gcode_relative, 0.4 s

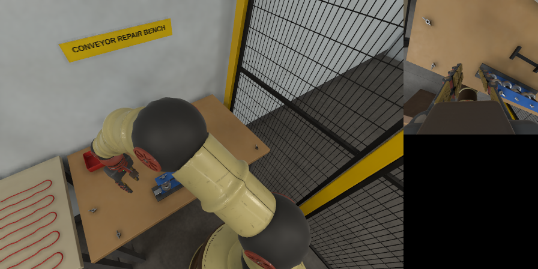R 461 363 168, -1 -1 -100, 70 -71 0, 44. Base. Camera 49 173 937, 59 -19 -78, -30 -95 0

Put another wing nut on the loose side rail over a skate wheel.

G91 G1 X-1.2 Y77.4 Z-25.4 A-0.2 B0.1 C14.3 S43.7
